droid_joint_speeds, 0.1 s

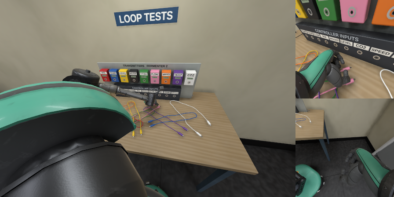R joints -14 48 43 108 84 -95 -4, 343 -434 178, -23 39 -89, 97 17 -17, 12, tips 17 28 106, 18 66 108, 6 43 74, -10 40 66, -21 39 60. L joints 58 80 -89 102 20 -60 153, 474 510 27, 52 -4 -86, -7 -100 0, 12, tips 17 -28 106, 17 -66 108, 6 -43 74, -10 -40 66, -21 -39 60. Torso joints 293. Base. Head 52 37. Camera 87 68 559, 45 63 -64, 78 -62 -6

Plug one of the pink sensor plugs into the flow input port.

[0.00, 0.00, 0.01, 0.00, 0.00, 0.00, 0.00, 0.87, 0.000, 0.000, 0.000, 0.000, 0.000, 0.000, 0.000, 0.000, 0.000, 0.000, 0.000, 0.000, 0.000, 0.000, 0.000, -0.08, -0.10, -0.02, -0.17, -0.08, 0.10, 0.09, 0.90, 0.000, 0.010, 0.010, 0.000, 0.000, 0.010, 0.000, 0.000, 0.000, -0.010, 0.000, 0.010, 0.012, 0.002, 0.005, 0.000, 0.000, 0.000, 0.00, 0.00, 0.00]
